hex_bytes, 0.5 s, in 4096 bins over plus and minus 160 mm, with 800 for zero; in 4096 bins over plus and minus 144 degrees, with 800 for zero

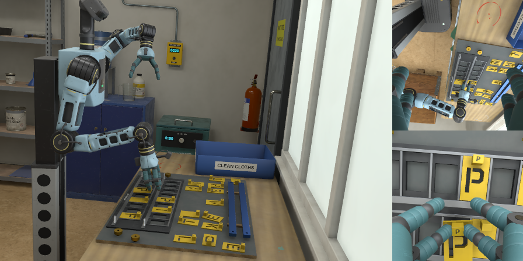R -122 585 1476, 24 97 1, 2 0 -100, 30, tips 19 -23 131, 19 23 131, -19 14 129, -19 -14 129. L -233 208 1933, 3 94 -34, 99 1 10, 112, tips 19 66 131, 19 -66 131, -19 -66 131, -19 66 131. Base. Camera 652, 2 23 97, 100 -7 0

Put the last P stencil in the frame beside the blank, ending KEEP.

7EB7F881F7FD80080ABB58008008008008008008008008008008008008058017FF800800800000800800800800800800800800800800800800800800800
